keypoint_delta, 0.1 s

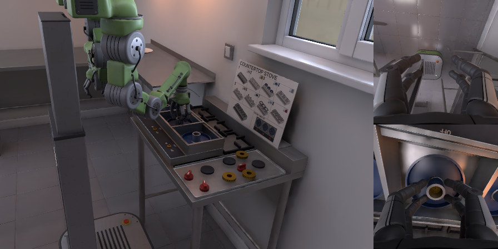R -3 643 1414, 0 100 0, -60 -1 80, 34, tips 19 -25 147, 18 25 147, -18 26 146, -18 -25 147. L -481 608 1623, 0 100 0, 87 0 49, 60, tips 18 38 147, 18 -38 146, -18 -38 146, -18 38 146. Base. Camera 728, 2 43 90, 100 -5 0

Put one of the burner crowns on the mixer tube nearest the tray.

R506482493508499491491499508t500492500i500509500m500508501r500491500 L500500500504500502496500498t500500500i500499501m500499501r500501501 B500500500
